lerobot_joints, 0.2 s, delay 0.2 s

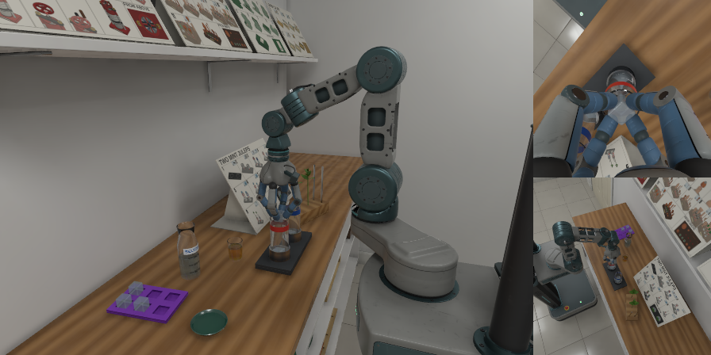R joints 52 -43 -6 130 0 56 -7, 425 -170 166, 0 0 -100, 100 -3 0, 22, tips 0 -21 156, 20 0 157, 0 20 157, -21 0 157. Torso joints 582. Base. Camera 148 696 564, 32 -90 -31, -94 -33 -2
{"j1.pos": 51.6, "j2.pos": -43.1, "j3.pos": -6.2, "j4.pos": 130.2, "j5.pos": 0.0, "j6.pos": 55.9, "j7.pos": -6.8, "grip.pos": 14, "thumb_x.pos": 0.0, "thumb_y.pos": -21.4, "thumb_z.pos": 156.5, "index_x.pos": 20.2, "index_y.pos": 0.0, "index_z.pos": 157.1, "middle_x.pos": 0.0, "middle_y.pos": 19.9, "middle_z.pos": 156.6, "ring_x.pos": -20.9, "ring_y.pos": 0.0, "ring_z.pos": 156.5, "t1.pos": 582.0, "forward.pos": 0.0, "left.pos": 0.0, "turn_left.pos": 0.0}

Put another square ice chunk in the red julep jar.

{"j1.pos": 51.6, "j2.pos": -43.1, "j3.pos": -6.2, "j4.pos": 130.2, "j5.pos": 0.0, "j6.pos": 56.0, "j7.pos": -6.7, "grip.pos": 16, "thumb_x.pos": 0.0, "thumb_y.pos": -23.5, "thumb_z.pos": 156.5, "index_x.pos": 22.4, "index_y.pos": 0.0, "index_z.pos": 157.1, "middle_x.pos": 0.0, "middle_y.pos": 22.1, "middle_z.pos": 156.7, "ring_x.pos": -22.9, "ring_y.pos": 0.0, "ring_z.pos": 156.6, "t1.pos": 582.0, "forward.pos": 0.0, "left.pos": 0.0, "turn_left.pos": 0.0}
